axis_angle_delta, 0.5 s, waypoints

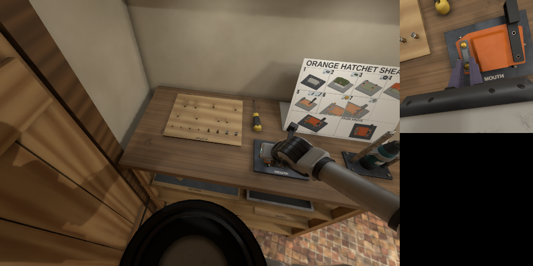R 565 -294 64, 49 -14 -86, -29 -96 0, 13. Base. Camera 244 -6 640, 61 -5 -79, -9 -100 0

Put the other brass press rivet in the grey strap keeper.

position: -0.1 0.1 -1.2; rotation: 0.05 0.23 0.97 0.5; gripper: 0.0
base: 0.0 0.0 0.0
